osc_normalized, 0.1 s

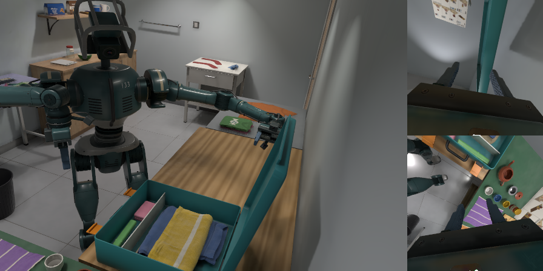R 430 -194 1119, 11 2 -99, 99 0 12, 50. L 588 462 1162, 68 -73 -3, 73 68 -7, 71. Base. Camera 1319 -182 1646, -79 42 -45, 42 90 9

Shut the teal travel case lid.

[0.000, 0.000, 0.000, 0.000, 0.000, 0.000, 0.09, 0.032, 0.034, 0.002, -0.059, 0.049, 0.073, -0.28, 0.000, 0.000, 0.000]
